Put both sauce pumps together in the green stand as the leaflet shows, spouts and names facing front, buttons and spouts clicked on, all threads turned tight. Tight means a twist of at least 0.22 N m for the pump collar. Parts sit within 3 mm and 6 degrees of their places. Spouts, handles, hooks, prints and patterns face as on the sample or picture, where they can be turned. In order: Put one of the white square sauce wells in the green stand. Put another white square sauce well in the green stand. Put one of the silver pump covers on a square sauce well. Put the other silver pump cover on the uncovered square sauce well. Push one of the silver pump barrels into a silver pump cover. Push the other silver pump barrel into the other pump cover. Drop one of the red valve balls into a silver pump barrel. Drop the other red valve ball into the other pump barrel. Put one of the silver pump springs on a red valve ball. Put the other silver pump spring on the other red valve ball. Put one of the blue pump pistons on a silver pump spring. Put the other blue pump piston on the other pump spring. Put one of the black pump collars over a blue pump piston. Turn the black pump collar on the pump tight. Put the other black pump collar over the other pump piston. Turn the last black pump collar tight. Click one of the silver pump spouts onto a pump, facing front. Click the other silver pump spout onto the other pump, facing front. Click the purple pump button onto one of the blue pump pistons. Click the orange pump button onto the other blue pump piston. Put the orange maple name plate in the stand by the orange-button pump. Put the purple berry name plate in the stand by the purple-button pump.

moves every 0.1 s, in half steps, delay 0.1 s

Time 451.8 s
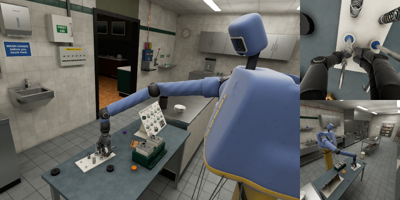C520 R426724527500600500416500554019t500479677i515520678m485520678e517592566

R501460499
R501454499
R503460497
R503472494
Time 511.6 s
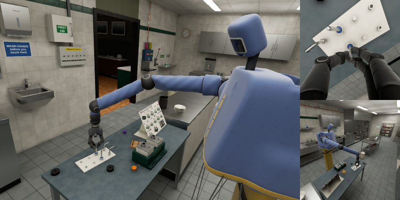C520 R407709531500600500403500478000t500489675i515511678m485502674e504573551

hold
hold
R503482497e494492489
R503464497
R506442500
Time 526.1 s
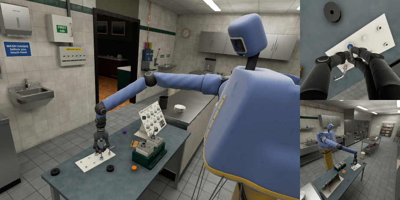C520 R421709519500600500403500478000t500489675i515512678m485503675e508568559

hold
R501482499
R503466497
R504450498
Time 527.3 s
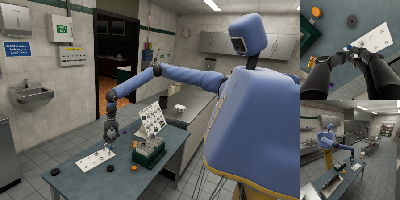C520 R444684521499600500403499477000t500490675i515511678m485502675e524550582

R601464507e552474552
R602464506e555478552
R604464507e558482552
R602466509e559486551
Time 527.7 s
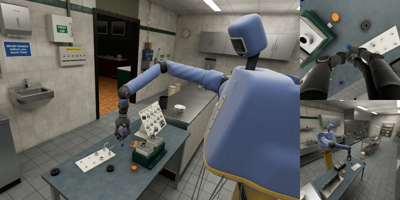C520 R463678523499600500403499478000t500490675i515511678m485501675e533545591

R602464509e559482545
R601466507e559480542
R601466507
R595470508
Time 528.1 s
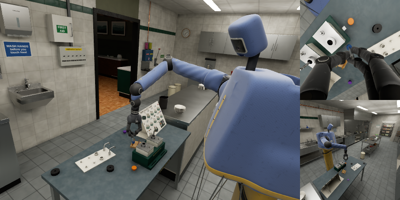C520 R484671525499600500403499478000t500490675i515511678m485501675e546541601

R587482505
R558502504
R527518500
R507518498
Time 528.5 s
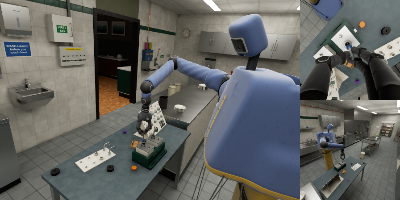C520 R501668527499600500403499478000t500490675i515511678m485501675e557540609

hold
hold
Rt500509496i500485493m500498499
Rt500504499i500489496m500502501
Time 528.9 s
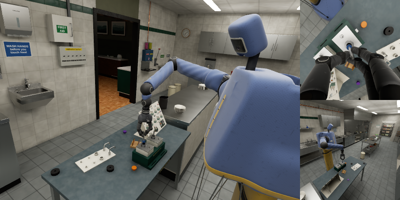C520 R501670527500600500403500478000t500490675i515511678m485501675e557542609

hold
R503500497
R507502495502500504500e507500504
R505504491506500503500
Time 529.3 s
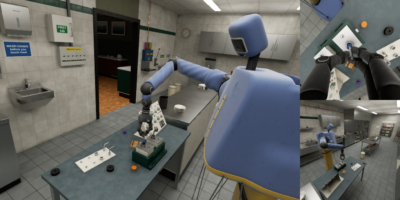C520 R502671527500600500403500478000t500489676i515511679m485503676e557542609

R499502486512498495500
R493502483517500491500t500507497i500489495m500499499
R494502486512500492500
R498504493507500495500t500506498
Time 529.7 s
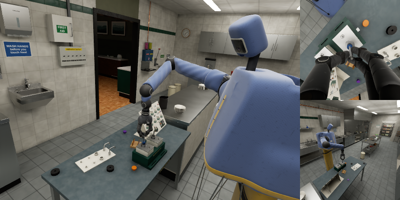C520 R502672526502600507403504477000t500489676i515511679m485503675e549540603

R501502499
R504502498
R501500496
R498500493
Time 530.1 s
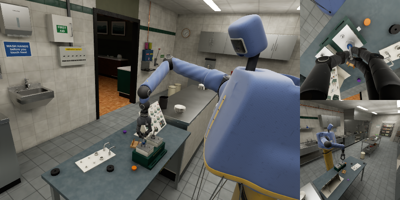C520 R501673526504599510403506477000t500489676i515511679m485503675e545540601

R497500492
R498500493
R500500494
R503502497496500502500
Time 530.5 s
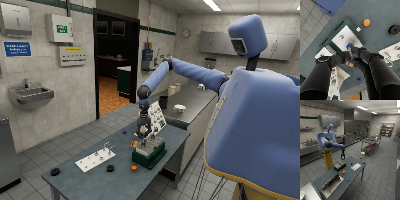C520 R501674525504599510403506477000t500489676i515511679m485503675e544541600

R506502503492500506500
R510502509486500509500t500507497i500488495m500499500
R512502514484500512500t500509496i500486494m500497499
R512502514484500512500t500511495i500485493m500496498
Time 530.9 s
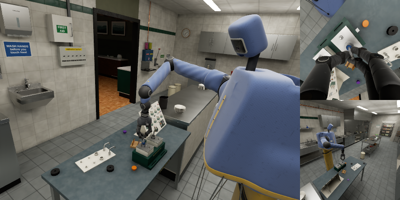C520 R501674525501600505403502477000t500489676i515511678m485503675e551542605

R512504514484500512500t500513494i500483492m500495497e586518554
R509504508486500509500t500514493i500482491m500494497
R504502504492500506500t500515493m500493497
Ri500481491
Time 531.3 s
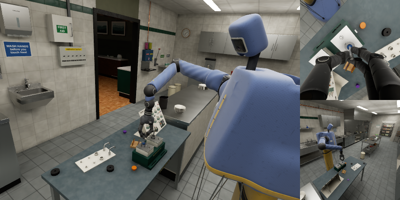C520 R503675528493600494403492478000t500490676i515511678m485501674e565546614

hold
hold
R501512496
R503524497
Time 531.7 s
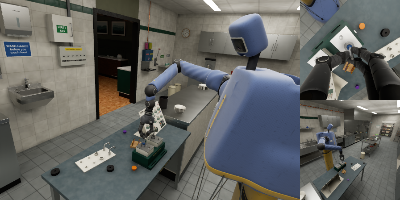C520 R503675528492599492403490478000t500490676i515511678m485501674e567546615

R501534499
R501536499
R501538499
R500536497
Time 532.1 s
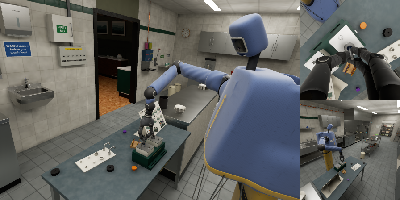C520 R503681528492599492403491478000t500490676i515511678m485501674e566551615

R501528496
R503520497
R501510499
Re500500500
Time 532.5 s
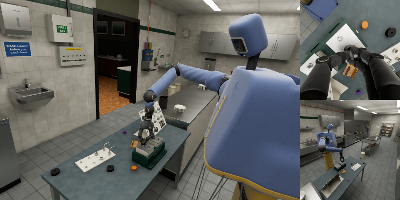C520 R503687528492599492403490478000t500490676i515511678m485501674e565555614

hold
hold
Rt500511495i500486494m500496498
R503498497t500504498i500495498m500498499
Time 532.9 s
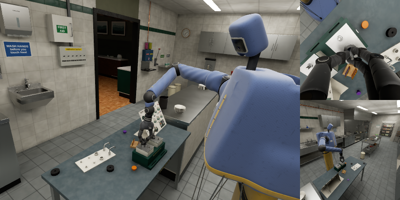C520 R503687528492599492403491478000t500490675i515511678m485501674e565554614

Rt500499500i500501500m500501500
Rt500498500i500502500m500502500
R500496497t500497500i500502500m500503500
Rt500495500i500503499m500504500
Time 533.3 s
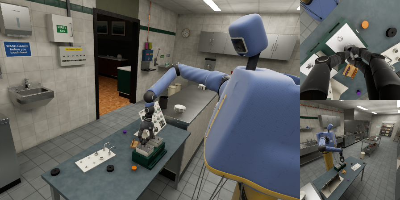C520 R503687528492599492403490478000t500488675i515514678m485502675e565554614

Rt500490500i500509499m500515502
Rt500492501m500515503
Rt500494501i500505501m500513503
hold
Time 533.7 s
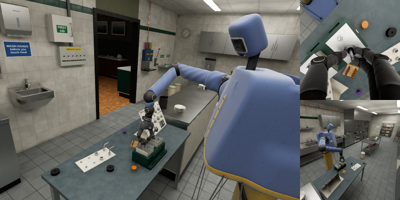C520 R503687528492599492403490478017t500479676i515521678m485516677e565554614

R503494497t500495500i500503500m500507500
R503478497501498499500t500487500i500511499m500514500
R500456497504498498500t500480500i500519500m500521500
R500428497506500500500t500480500i500520500m500521500e500454497
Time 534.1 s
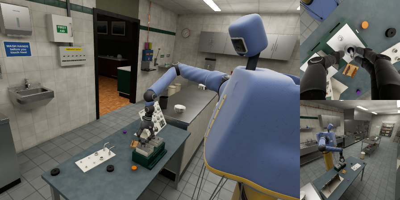C520 R503685528492599493403491477036t500469676i515528678m485528678e565553614

R497414494507498498500i500514500m500514500
R474426493508478500500
R444458493510458498500
R422502491508442500500e440488462
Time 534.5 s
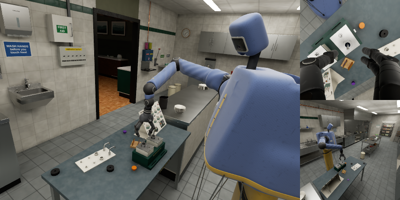C520 R500670528493600497406492467069t500453676i515545678m485545678e563543612

R412538490507432498500e430508456
R412556490506428500500e431522457
R413556486506428500500e431524454
R418558480504428501500e428524446
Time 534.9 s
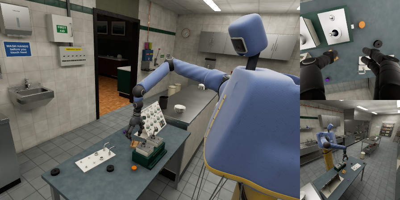C520 R481678527495600498433496426070t500453676i515545678m485545678e548543603

R422560470504428501500e429526444
R427554461504428501500e427524437
R432556453504428501500e427526432
R439560442503428500500e425528422
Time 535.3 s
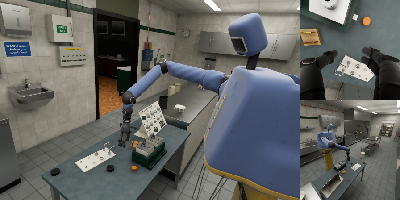C520 R465690520497600499479499402070t500453676i515545678m485545678e532547590

R443558438503428500500e428526419
R447556428501428501500e429528412
R451554423501430501500
R458554424503434500500
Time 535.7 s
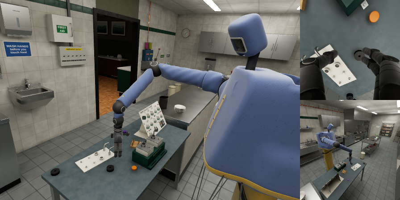C520 R452703507499600499531500405070t500453676i515545678m485545678e516551573

R460548431503438500500
R469536448500452500500e469554451
R481524464500468500500
R493512483500486500500
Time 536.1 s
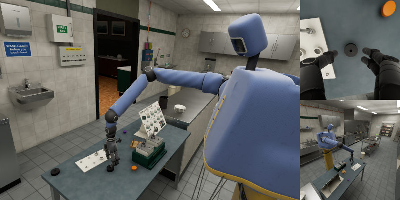C520 R444713495500600500566500425070t500453676i515545678m485545678e506558557

hold
hold
hold
R500512497
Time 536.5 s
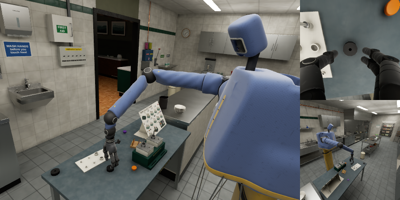C520 R444714493500600500569500427070t500453676i515545678m485545678e505561555

R501530499
R501542499
R501542499
R501532499
